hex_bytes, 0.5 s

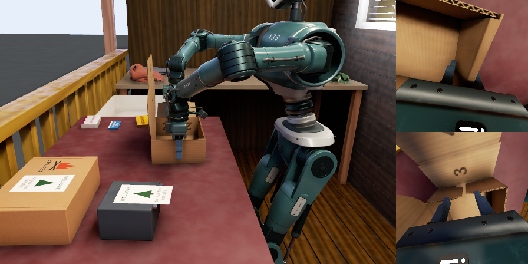R -86 383 1301, -3 100 -2, 100 3 7, 57. L -60 441 1044, 0 100 2, 8 2 -100, 29. Base. Camera 476, 0 33 94, 100 -1 0

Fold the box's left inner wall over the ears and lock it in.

8067F88067F87F77FD7398028307E58017FF7EFDCC800800800
